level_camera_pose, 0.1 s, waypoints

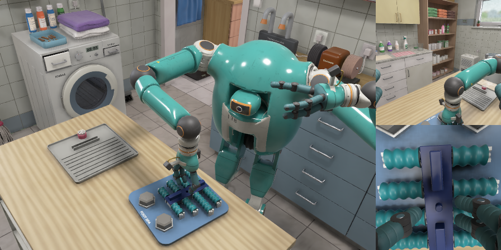R 18 781 787, 0 100 -1, -57 0 82, 37, tips 0 -28 145, 12 27 146, -12 26 146. L 253 403 727, -100 7 1, 2 3 100, 126, tips 0 75 145, 12 -74 147, -12 -74 147. Base. Camera 855, 2 56 83, 100 -3 0
R504695447500600499443500582037t500500500i500500500m500500500 L563601432400507501502503600126t500500500i500500500m500500500 B500500500

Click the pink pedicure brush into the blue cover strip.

R502690449500600501443499582039i500501500m500501500 L564601432400507501501503600126
